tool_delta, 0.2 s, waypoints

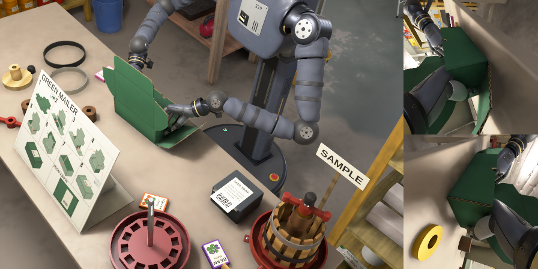R -178 1106 1188, -58 60 -56, 68 -2 -73, 17, tips 10 35 122, 20 68 125, 4 66 124, -12 63 121, -27 65 109. L -23 1113 1051, -54 61 -57, 71 -4 -71, 0, tips 14 -42 123, 17 -55 126, 4 -54 125, -12 -52 122, -27 -53 108. Base. Camera 1140, 7 73 68, 100 -10 0

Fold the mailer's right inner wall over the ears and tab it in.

R521495519502503499485t506511496i500491498m500495499r500499500l500500500 L507501508500497501500t505472485i503518492m501507496r501503499l501500500 B500500500
